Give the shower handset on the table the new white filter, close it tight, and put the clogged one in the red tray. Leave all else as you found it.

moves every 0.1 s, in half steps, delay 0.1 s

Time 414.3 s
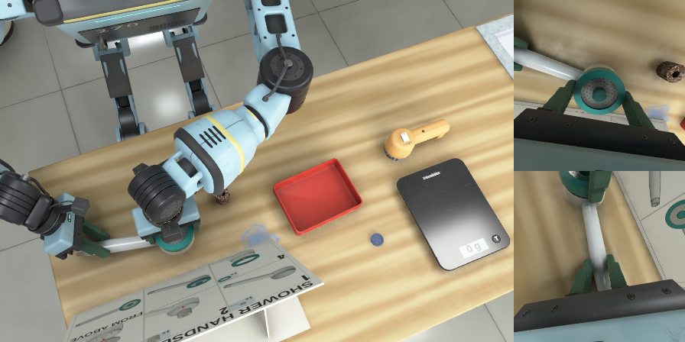C566 R432741310555582484516471406026e339720357 L468737317501600500597499523079e518684374

L500504500500618500500
L500504500500610500500
L500504500500570500500
hold
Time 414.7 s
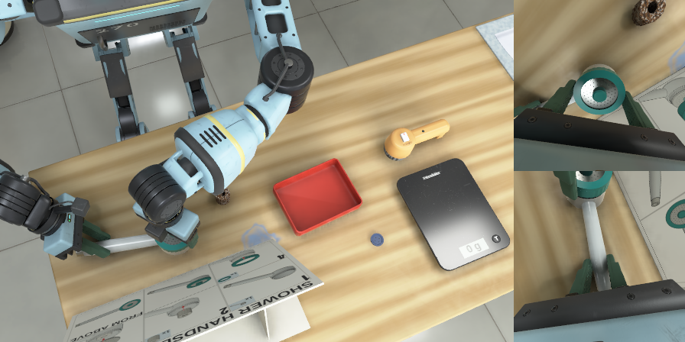C566 R432741310555582485516471406026e339720357 L468737317501600500585499447079e519684374

hold
hold
L500500500
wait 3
L500500500500500500510
L500500500500500500508
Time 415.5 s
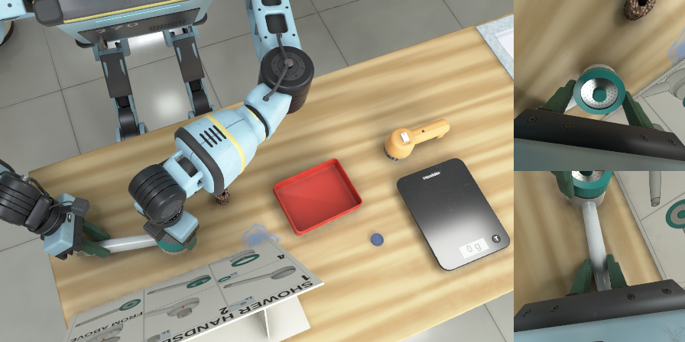C566 R432741310555582485516471406026e339720357 L468737317501600500582499442079e519684374

hold
hold
L500500500500484500500
L500500500501440502500
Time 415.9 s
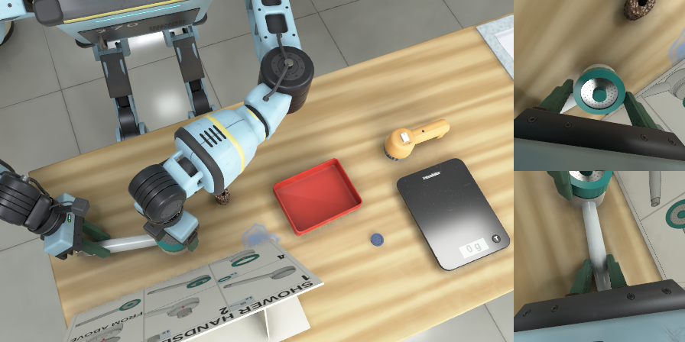C566 R432741310555582485516471406026e339720357 L468737317501600500582499442087e519684374

L500500500501404502500
L500500500500390500500
L500500500498388501500
L500500500498388501500
